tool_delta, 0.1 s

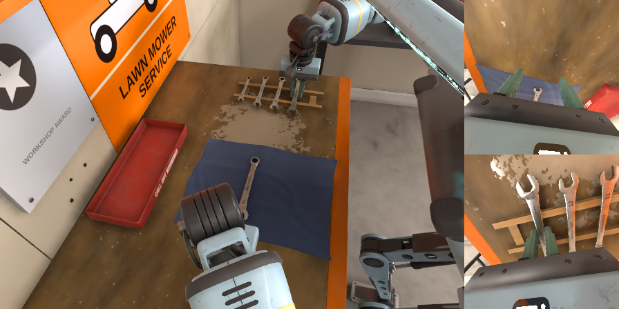R 169 647 792, -1 100 0, -96 -1 27, 14. L -35 573 245, 5 98 17, -97 0 26, 72. Base. Camera 1518, -4 76 65, 100 5 0

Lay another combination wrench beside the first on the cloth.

R500500495500500500486 B500500500
